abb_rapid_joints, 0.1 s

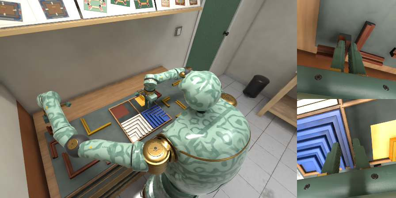R joints 102 13 -85 101 -127 116 139, 443 6 86, 0 1 -100, 100 1 0, 24. L joints 93 50 -65 51 106 -125 -43, 594 545 77, -2 20 -98, -99 -12 0, 9. Torso joints 245. Base. Camera -29 414 773, 53 -46 -71, -60 -80 7
T_ROB_R: MoveAbsJ [102.4,13.0,-84.7,101.3,-127.3,115.9,139.1], vmax, fine, tool0;
T_ROB_R: g_MoveTo 23.9;
T_ROB_L: MoveAbsJ [92.9,50.0,-65.1,50.6,106.1,-125.5,-43.2], vmax, fine, tool0;
T_ROB_L: g_MoveTo 8.9;
Set_torso [244.6];
Set_base [0.0,0.0,0.0];

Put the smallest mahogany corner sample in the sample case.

T_ROB_R: MoveAbsJ [102.1,18.6,-84.1,103.5,-126.2,114.5,134.9], vmax, fine, tool0;
T_ROB_L: MoveAbsJ [94.5,48.2,-69.3,58.1,116.8,-134.2,-14.9], vmax, fine, tool0;
T_ROB_L: g_MoveTo 0.0;
